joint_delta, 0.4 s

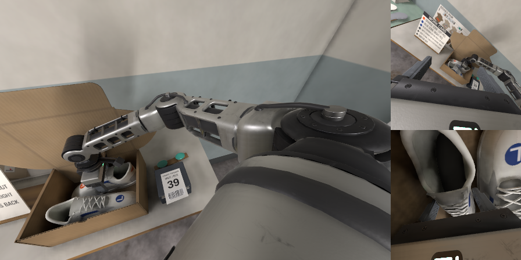R joints 74 8 -98 66 73 -68 2, 518 -5 58, 14 5 -99, -86 50 -10, 77. L joints -16 69 94 144 -64 94 47, 252 303 488, 82 -31 -48, -17 -94 31, 110. Torso joints 474. Base. Head -48 44. Camera 95 -62 552, 48 -54 -69, -75 -67 0

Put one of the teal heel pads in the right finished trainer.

R537518524546517455512500 B500500500 E500500
